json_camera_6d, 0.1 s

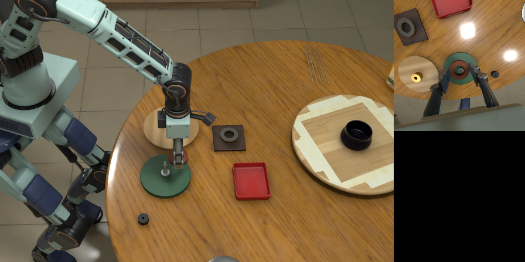R -52 62 1373, -2 64 77, 6 77 -64, 55. Base. Camera 1224, 2 -63 -77
{"arm": {"position": [-0.052, 0.062, 1.373], "rotation": [0.998, -0.030, 0.055, 0.058, 0.770, -0.636], "gripper": 0.055}, "base": [0.000, 0.000, 0.000]}

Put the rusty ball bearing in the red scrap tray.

{"arm": {"position": [-0.001, 0.063, 1.368], "rotation": [0.998, -0.034, 0.051, 0.059, 0.770, -0.636], "gripper": 0.045}, "base": [0.000, 0.000, 0.000]}
